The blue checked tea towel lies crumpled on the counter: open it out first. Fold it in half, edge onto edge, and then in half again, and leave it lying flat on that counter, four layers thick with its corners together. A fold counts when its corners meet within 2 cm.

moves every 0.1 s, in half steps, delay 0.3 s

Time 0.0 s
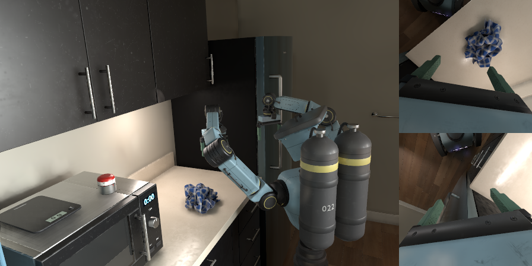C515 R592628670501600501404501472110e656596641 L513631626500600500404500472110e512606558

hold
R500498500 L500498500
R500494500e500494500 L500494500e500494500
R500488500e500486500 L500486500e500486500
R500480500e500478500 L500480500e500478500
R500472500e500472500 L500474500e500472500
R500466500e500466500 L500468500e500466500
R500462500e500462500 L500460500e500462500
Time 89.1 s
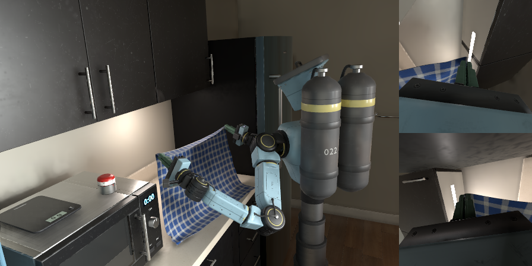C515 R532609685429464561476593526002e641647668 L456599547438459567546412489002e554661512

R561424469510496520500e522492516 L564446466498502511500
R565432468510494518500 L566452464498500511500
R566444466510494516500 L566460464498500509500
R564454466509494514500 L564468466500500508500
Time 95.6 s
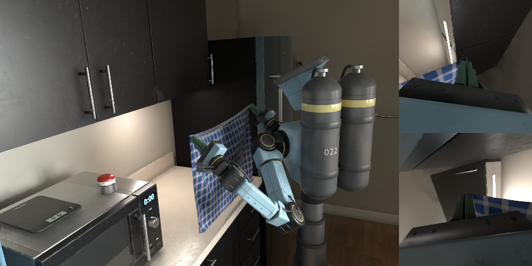C515 R564580668439438549449579535002e656647675 L489580529445452568558419489002e571657509

R447568528492504481500e486504493 L447568528495498487500
R445574528490504480500e484502493 L445574528495498487500
R447578528490504480500e483506489 L447580530497498486500
R449582527490504480500e483508487 L449584527497498484500
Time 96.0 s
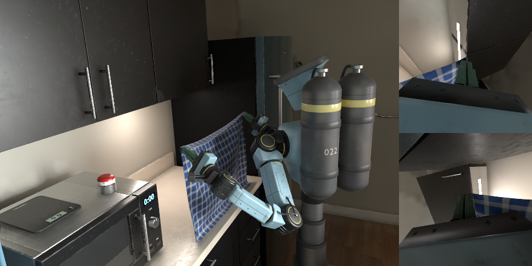C515 R556590673435447554457584532002e653649673 L480591534442457569553416492002e569660512

R449586527490506480500 L450586527497498484500
R450588527490506480500 L452588526497498484500
R454588524491502477500 L454588524496496482500
R458584523493500477500 L458586523497496484500
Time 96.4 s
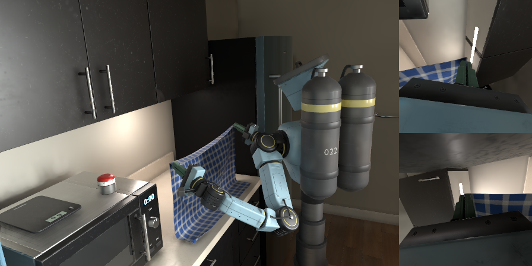C515 R543609680429462560473593526002e650651671 L467610541436466569543410495002e567664515

R465574520494500481500e484498493 L463576520497496486500
R468566515495500485500 L469564517498496488500
R478548511496500489500 L478546511496496491500e494508509
R485532505496500491500 L487532507497496495500e497508507
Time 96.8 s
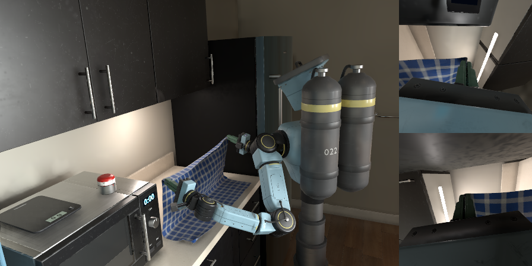C515 R533628685426477563489597521002e646653667 L457629546431474568533405497002e565667518

R495516503 L495516503e498502502
L498506500
R500500502 L500500500500500498500
hold
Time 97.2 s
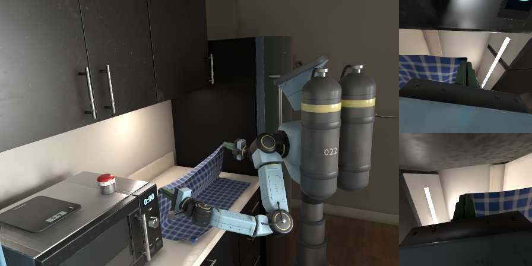C515 R528637687424485564496598518002e643653666 L453638548428480567527404500002e564669520

hold
hold
hold
hold
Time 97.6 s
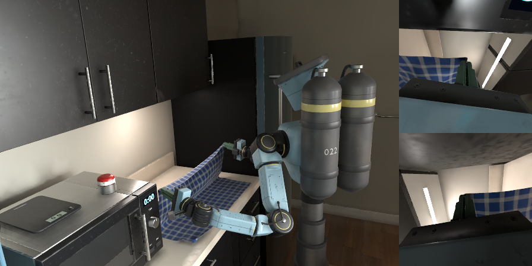C515 R528638687424485564496598518002e643653665 L453638548428480567527404500002e564668519

hold
hold
hold
hold
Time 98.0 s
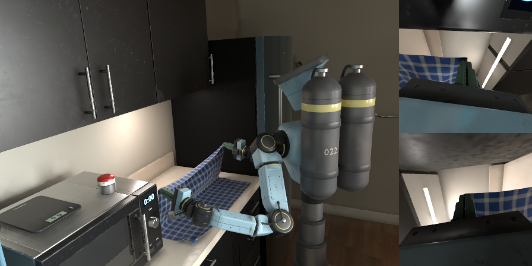C515 R528638687424485564496598518002e643653665 L453638548428480567527404500002e564668519

hold
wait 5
R504514497495500497500 L504510497497500496500
R509528494492500493500 L507524494494500491500
R518540490490500492500 L518538490491502488500
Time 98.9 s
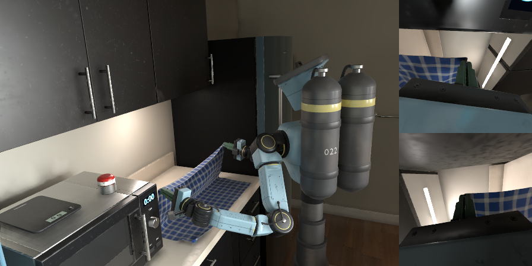C515 R528638687424485564496598518002e643653665 L453638548428480567527404500002e564668519

R529550484488500490500 L530548486490502484500
R538556478486498491500 L541556481490500482500
R546560474486498491500e545524501 L547560480490500480500
R550564473486496491500e549522502 L553562479489502478500
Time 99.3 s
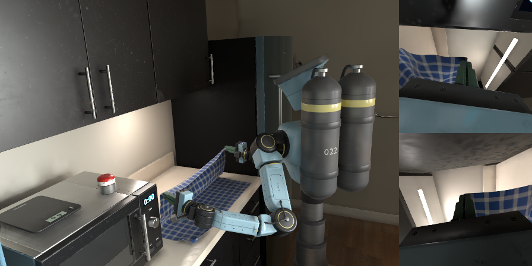C515 R530643686424491564500599514002e645655665 L455643547428487568521402504002e567667518

R553568470485494489500 L557566480489502476500
R551568471485494487500 L558568484489502476500
R550570473485494487500 L559570488489504476500e547484500
R544572476483494485500 L554572493489504478500e537486502
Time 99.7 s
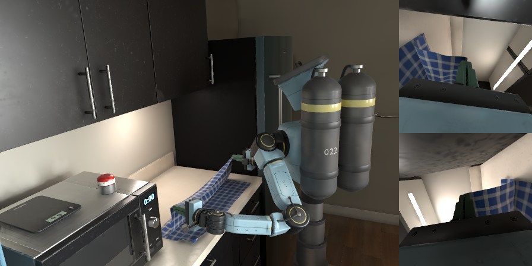C515 R541658680422505562508600502002e654660665 L466657543427505568505401512002e578662515

R536574478483494485500 L547574502487506478500e531484500
R529570482486496484500 L540570504483506479500
R523566485491496486500 L532564506483506479500
R516554490493496487500 L524554505492504483500
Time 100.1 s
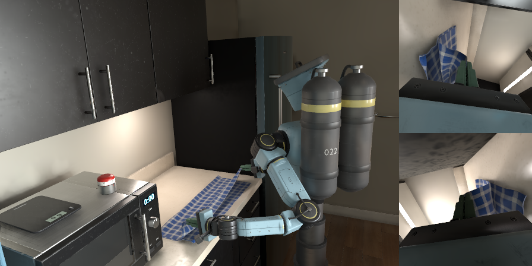C515 R552673674421521557518598490002e666665664 L478673541431523569488403520002e588659515

R509542496492498489500 L515542505501502487500
R504530497492500493500 L507530505500500492500
R502518498493500495500 L500518502499500494500
R502508498e499494506 L500508500
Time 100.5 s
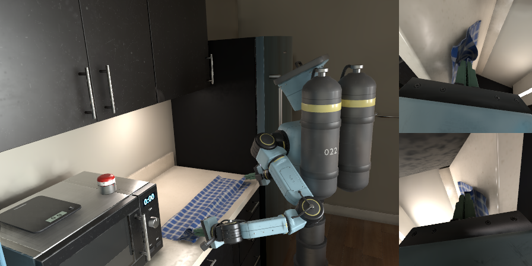C515 R556686672422532553528595485002e671667663 L484686542438537569476407528002e592655514

hold
hold
L500500500
hold
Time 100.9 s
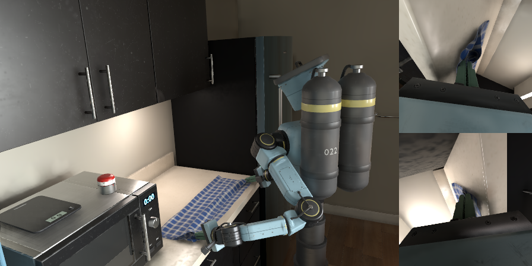C515 R557689671423536552531593481002e671667663 L484689542439539569473408528002e591656514

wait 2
R500502500 L500502500
R500504500 L500504500
R500506500 L500504500
L500504500
R502502498 L504504499
R507502496 L507504496
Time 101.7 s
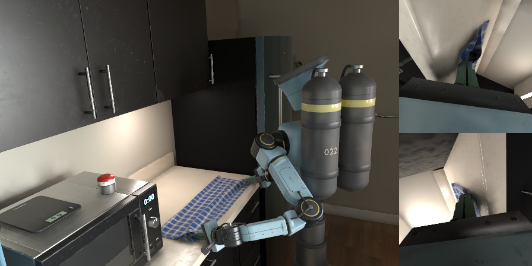C515 R557690671423536552531593481002e671666663 L484689542439539569473408528002e591656514

R517502492 L515502493
R524502487 L520502490
R527502484 L526502486
R529502484 L527502484
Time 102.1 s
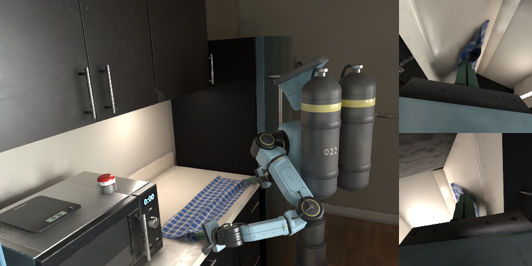C515 R557690671423536552531593481002e671667663 L485689542439538569474408528002e592656515

R529502484 L527502484
R528502486 L524502487
R498500500 L500500500500500500500
hold
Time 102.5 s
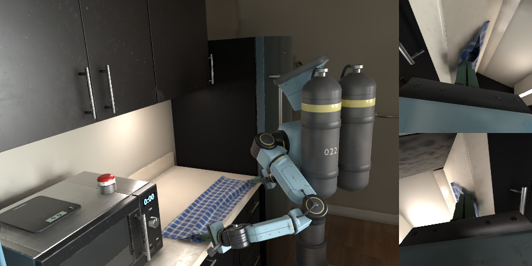C515 R563690668422536552531593481002e676668662 L490689540439538569473408528002e596655516

L500500500
hold
hold
hold
R504502499 L502494498498512498500
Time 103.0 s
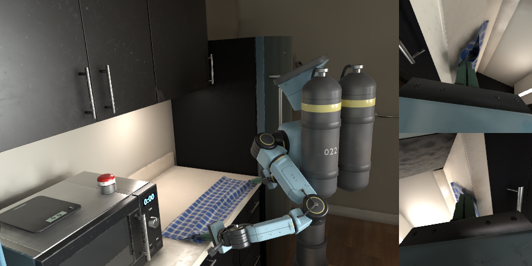C515 R564690667423536552531593481002e678668662 L491689539439538570474408528002e596654516

R505502497500500502500 L502490498497524496500e467498480
R509502494 L505488495500530498500e461510488
R513502493 L513490493504530501500e465518499
R513502495498500502500 L522492489506524501500e478516505
R511502494 L530496488506516501500e493508504
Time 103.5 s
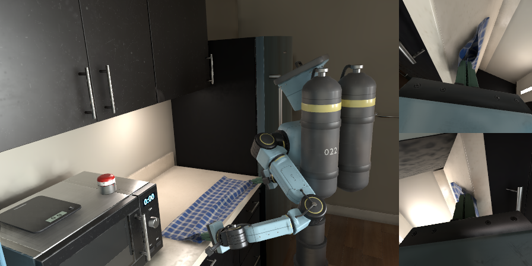C515 R565690667422535552530594481002e678669661 L491688539446540574476408531002e593654514

R509498494501498504500 L534502487506512501500
R507494496503496504500 L534506487506512499500
R509492496505498503500 L530512488504510497500
R513494493505498503500 L525518491502508498500
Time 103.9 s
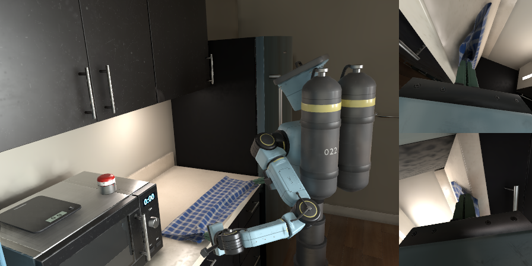C515 R567690665422534552528594481002e681669660 L495686537459536584482407532002e588657514

R514498491503498504500 L519520494502506498500
R513500493 L511520496500504498500
R507502496500498502500 L504512499
hold
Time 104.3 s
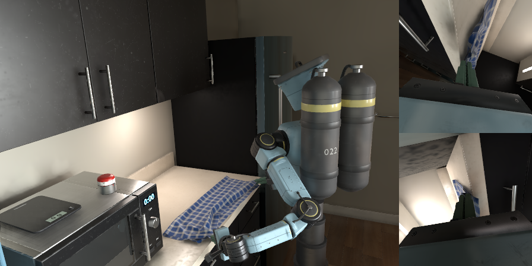C515 R570689664420531551526595484002e684669660 L502689534466534588483406530002e589656514

L500500500
hold
L500502500500500500512
hold
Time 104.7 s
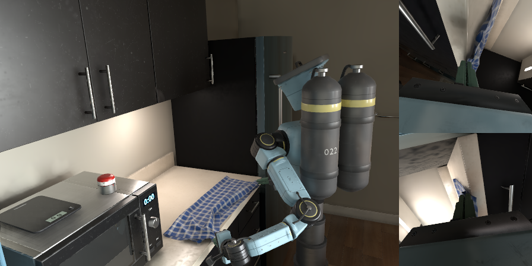C515 R572689663419529550525596485002e687669659 L503691534468534588483406530002e588657514

L500500502
hold
L500500500500500500514
L501500496
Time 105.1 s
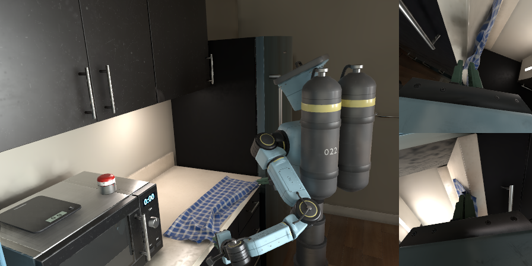C515 R572689663419529550525596485002e687669659 L503692534468534588483406530014e588657514

L502498491500500500503
L508492480
L514484468
L514470460498500500500e502496498
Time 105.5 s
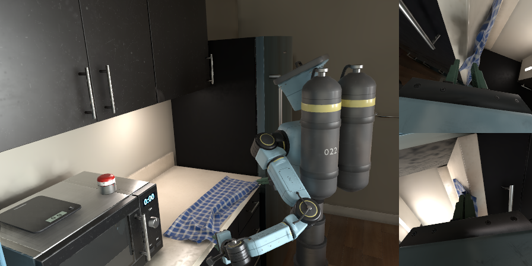C515 R572689663419529550525596485002e687669659 L503692533468534588483406530030e588657514

L512456459498500498500e502496498
L506446468495500497500e502488491
L498444480493500497500e498492492
L494456489493500497500e497494495
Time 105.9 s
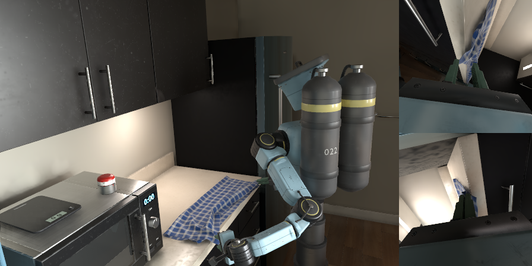C515 R572689663419529550525596485002e687669659 L506687526468535588483406531030e589655513

L493472497496500499500e497494495
L496486499
hold
L500500500500500500500
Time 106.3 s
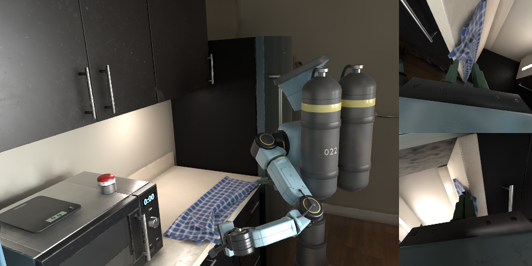C515 R572689663419529550525596485002e687670659 L506676522469540586481408536030e589653511

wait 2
L498502502500502498500
L495504507496504491500
L491508514492506481500e482500494
L488512521486506472500e472502492
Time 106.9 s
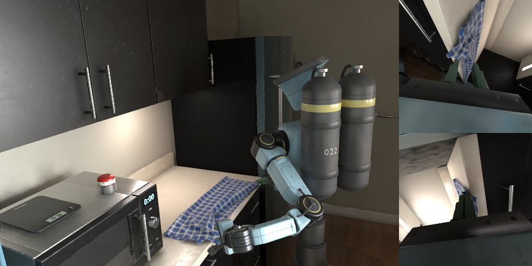C515 R572689663419529550525596485002e687670659 L506675522469540586481409536030e589652511

L485514526480506465500e463500487
L483516526473506459500e454494483
L481518525466502456500e447492483
L476516521460496455500e441492484
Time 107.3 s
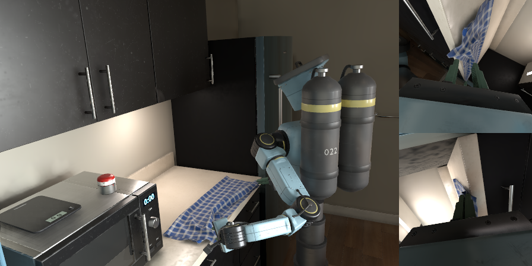C515 R572689663419529550525596485002e687670659 L504677525477549584471414542030e585652509

L473514516452490457500e436490485
L468508511447484462500e432488488
L463502508445478471500e434486489
R500500500 L462496504445474481500e435486493
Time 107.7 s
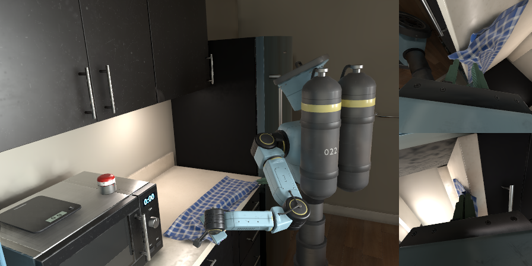C515 R572689663419529550525596485002e687670659 L500681530498572570448440560030e574651505

L462490502447472489500e440486496
L460484502452470496500e444486497
L462482502460472502500e451486500
L468482503467476507500e461488500
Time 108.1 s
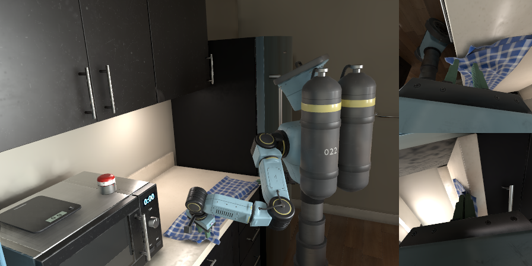C515 R572689663419529550525596485002e687670659 L492681532509593537428480567030e559648503

L474484503475480507500e469490500
L482488502483486506500e478494503
L490494500
L498498500498498502500
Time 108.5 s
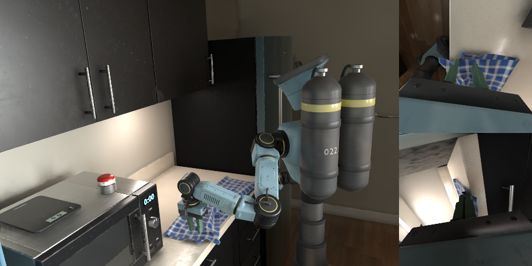C515 R571689663419529550525596485002e687669659 L485678532505599510417498555030e549645503

hold
L500500500500500500500
hold
L498502500500500498497
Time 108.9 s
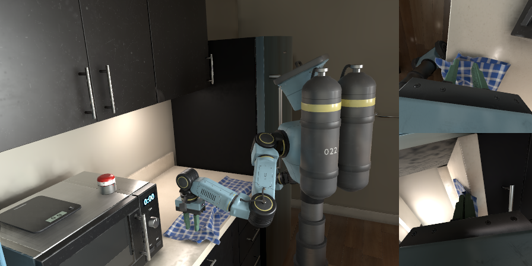C515 R571689663419529550525596485002e687669659 L481676533501600500412501548030e546644503

L499504504
L498510509497500496500
L494520511497502496491
L490528512497502496490
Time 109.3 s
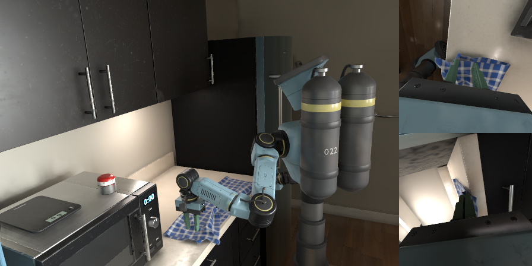C515 R571689663419529550525596485002e687669659 L481676533501600500412501547030e545644503

L492532512497500496500
L494534511497500495500
L493532508
L495530505500500498500
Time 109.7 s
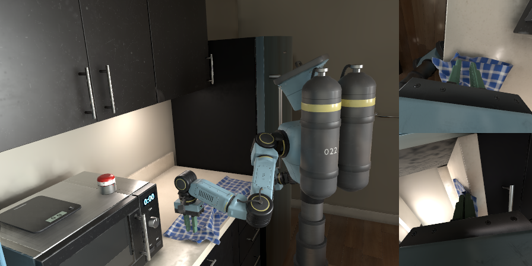C515 R571689663419529550525596485002e687669659 L480680535504600498412504548020e543645504

L498524502
L500520502
L500516500
L500510500
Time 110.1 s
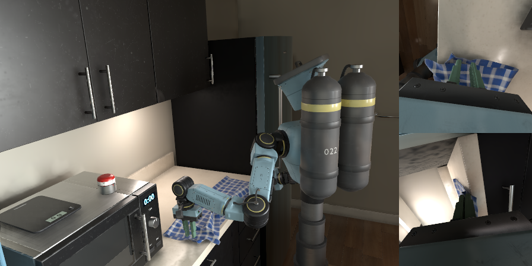C515 R571689663419529550525596485002e687669659 L479687537507600496413507548020e541646506

hold
hold
hold
L500502500
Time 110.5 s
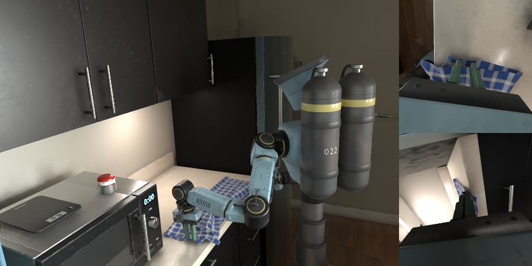C515 R571689663419529550525596485002e687669659 L479691537507600497412507548020e541648506

L500506500
L500508500
L500508500
L502508500
L502506498500500500508
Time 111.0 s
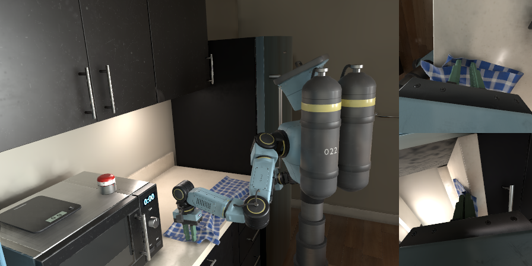C515 R572689663419529550525596485002e687669659 L479691537507600496413507548020e542648506

L505506497
L507506496500500498512
L511504494
L511504494500500498513
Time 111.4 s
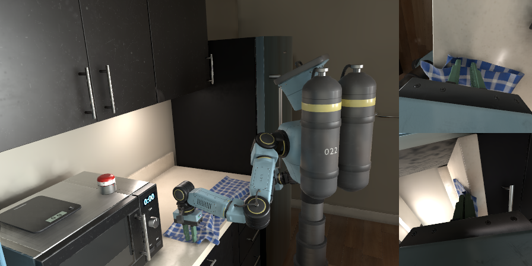C515 R572689663419529550525596485002e687669659 L479692537506600497412507548028e542648506

L512504491
L513506493500500500514
L515506493
L515506493500498498510
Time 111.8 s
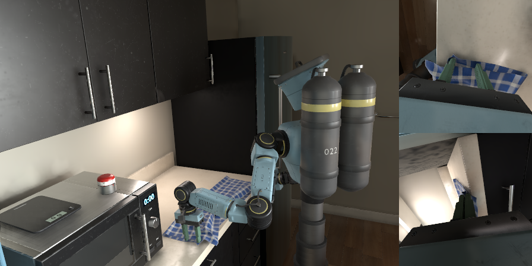C515 R572689663419529550525596485002e687669659 L481691536506600497413507548051e544648506

L512504491
L509504494
L507506494
hold
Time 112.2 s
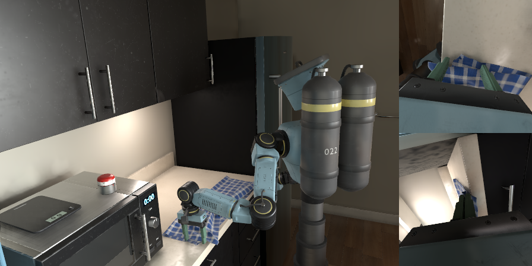C515 R572689663419529550525596485002e687669659 L483691535505600497413506548072e547648505

hold
hold
L504500497
L502494498498500498485
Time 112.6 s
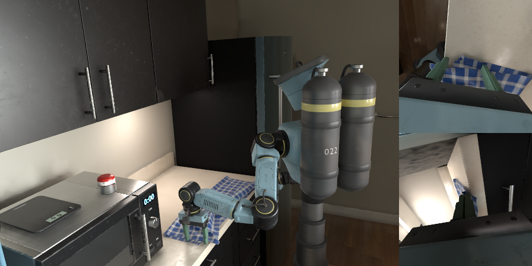C515 R572689663419529550525596485002e687669659 L484691534505600497412506548075e549648504

L499486496
L499480494500500502460
L500484490
L499492488503500504460
L498496490503500504460
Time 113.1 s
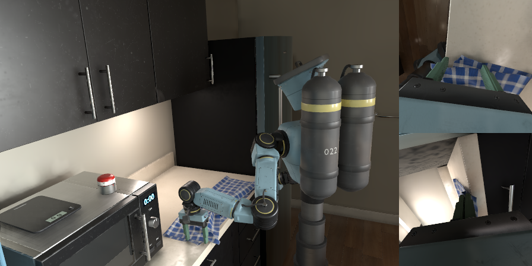C515 R571689663419529550525596485002e687669659 L485690534506600497412507548075e548647504

L498498492501500504466
hold
L500502498
hold
